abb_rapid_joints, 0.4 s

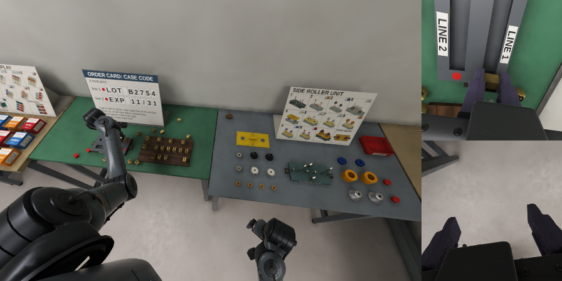R joints -2 10 -36 114 24 -108 13, 349 -100 922, 0 0 -100, 0 -100 0, 94. L joints 9 20 64 81 34 -98 26, 223 735 924, 10 6 -99, 81 58 12, 21. Torso joints 548. Base. Head 42 59. Camera 211 46 1666, 39 35 -85, 67 -74 0
T_ROB_R: MoveAbsJ [-1.5,10.3,-35.7,114.3,24.2,-108.5,13.3], vmax, fine, tool0;
T_ROB_R: g_MoveTo 94.0;
T_ROB_L: MoveAbsJ [8.8,19.8,64.5,80.7,33.6,-97.9,26.3], vmax, fine, tool0;
T_ROB_L: g_MoveTo 20.9;
Set_torso [547.9];
Set_base [0.0,0.0,0.0];
Set_head [42.0,58.5];

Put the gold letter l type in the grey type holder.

T_ROB_R: MoveAbsJ [-1.5,10.3,-35.8,114.3,24.2,-108.5,13.4], vmax, fine, tool0;
T_ROB_L: MoveAbsJ [9.0,20.6,65.5,79.5,33.0,-97.4,25.6], vmax, fine, tool0;
T_ROB_L: g_MoveTo 0.5;
Set_base [0.0,-0.1,0.0];
Set_head [41.9,58.5];
